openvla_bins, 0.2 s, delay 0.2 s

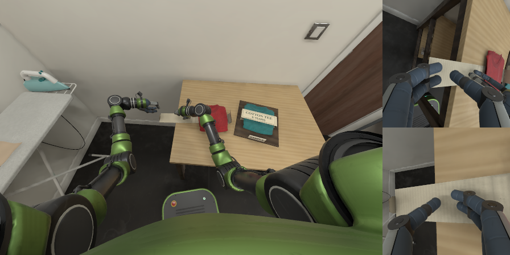R -66 -85 906, -27 8 96, 95 18 25, 20, tips 0 -17 145, 12 16 146, -12 24 149. L -230 -126 867, 52 11 84, 82 -33 -47, 12, tips 0 14 144, 12 -15 146, -12 -15 146. Base. Camera 766, 0 -52 -85

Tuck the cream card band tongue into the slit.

110 125 124 119 136 122 35 128 128 128 128 128 128 128 128 128 118 131 122 124 128 111 24 128 132 130 128 126 130 128 126 130 128 128 128
